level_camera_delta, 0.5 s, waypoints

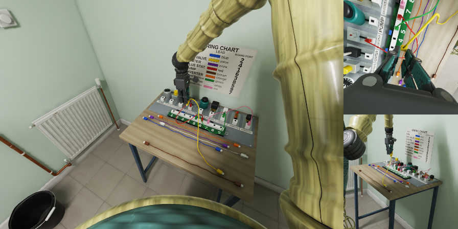R 76 493 643, 14 99 -8, -47 -1 -88, 15. Base. Camera 684, 0 69 72, 100 0 0

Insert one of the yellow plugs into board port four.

R534561516492500480493 B500500500
